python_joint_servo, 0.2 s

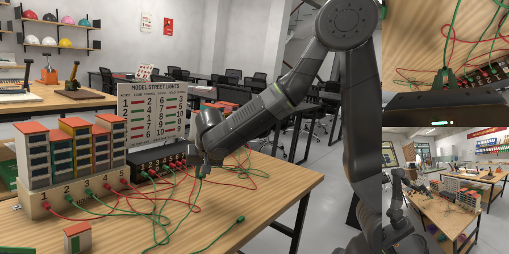R joints -24 31 104 -44 41 98, 556 57 97, 37 -33 -87, 66 75 -1, 12. Torso joints 323. Base. Camera 50 663 466, 66 -71 -26, -71 -70 8
arm.servo_j([-0.416, 0.539, 1.810, -0.762, 0.718, 1.709])
arm.gripper.move(0.012)
torso.move(0.323)
base.move(0.000, 0.000, 0.000)

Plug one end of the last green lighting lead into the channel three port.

arm.servo_j([-0.331, 0.612, 1.687, -0.708, 0.558, 1.308])
arm.gripper.move(0.000)
